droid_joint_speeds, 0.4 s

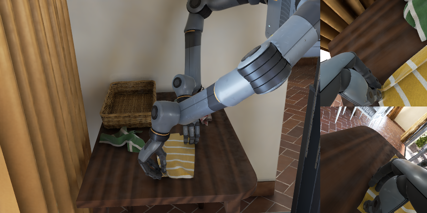R joints 70 44 -128 94 13 10 41, 403 -59 17, 1 1 -100, -9 100 1, 30, tips 17 23 124, 26 70 125, 6 69 124, -15 70 121. L joints 52 46 -90 87 48 -49 70, 540 160 22, -36 0 -93, -93 1 36, 0, tips 16 -32 123, 23 -46 123, 6 -46 124, -13 -48 121. Torso joints 762. Base. Camera 537 1063 648, -1 -92 -40, -100 3 -4

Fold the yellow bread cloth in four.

[0.01, -0.02, 0.00, 0.00, 0.01, -0.01, 0.01, 0.77, -0.002, 0.001, -0.002, -0.004, -0.023, 0.000, 0.000, -0.014, -0.001, 0.001, -0.017, 0.000, 0.00, 0.00, 0.00, 0.00, 0.00, 0.00, 0.00, 1.00, 0.000, 0.000, 0.000, 0.000, 0.000, 0.000, 0.000, 0.000, 0.000, 0.000, 0.000, 0.000, 0.000, 0.000, 0.000, 0.000]
